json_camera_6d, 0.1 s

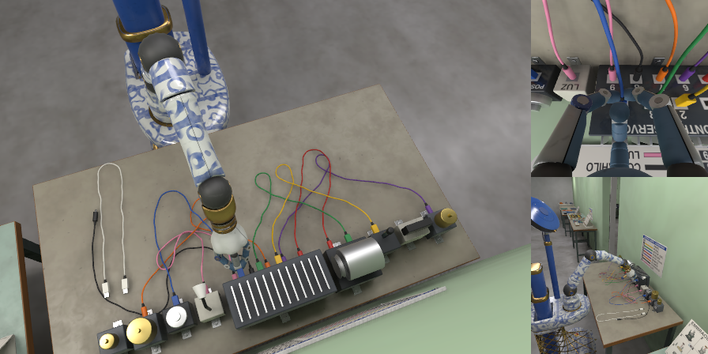R -73 235 973, 16 80 58, 97 0 -26, 11, tips 0 -7 143, 11 7 146, 18 -10 95. Base. Camera 1086, 2 -40 -92
{"arm": {"position": [-0.073, 0.235, 0.973], "rotation": [0.211, -0.597, 0.774, 0.965, 0.001, -0.262], "gripper": 0.011, "thumb": [0.000, -0.007, 0.143], "index": [0.011, 0.007, 0.146], "middle": [0.018, -0.010, 0.095]}, "base": [0.000, 0.000, 0.000]}

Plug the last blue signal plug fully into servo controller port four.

{"arm": {"position": [-0.068, 0.240, 0.968], "rotation": [0.213, -0.588, 0.780, 0.963, -0.009, -0.269], "gripper": 0.030, "thumb": [0.000, -0.026, 0.143], "index": [0.023, 0.013, 0.144], "middle": [0.017, -0.010, 0.095]}, "base": [0.000, 0.000, 0.001]}
